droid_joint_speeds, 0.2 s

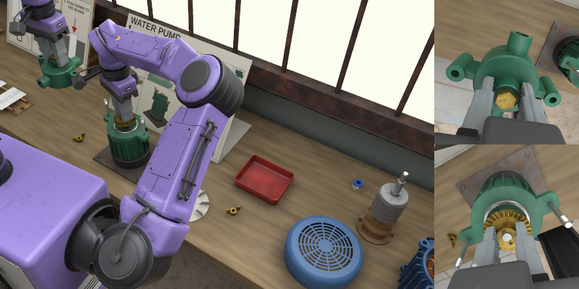R joints 124 6 69 90 98 90 -111, 434 61 168, 0 0 -100, -37 -93 0, 22. L joints 154 52 47 110 -18 -111 79, 435 252 270, 0 0 -100, 0 -100 0, 31. Torso joints 675. Base. Camera -149 -490 863, 62 30 -72, 46 -89 2

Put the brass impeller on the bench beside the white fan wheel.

[0.17, 0.06, 0.05, -0.15, 0.06, 0.28, -0.29, 1.00, 0.01, 0.00, 0.00, 0.01, 0.00, 0.00, 0.01, 0.77, 0.001, 0.000, 0.000, 0.00]
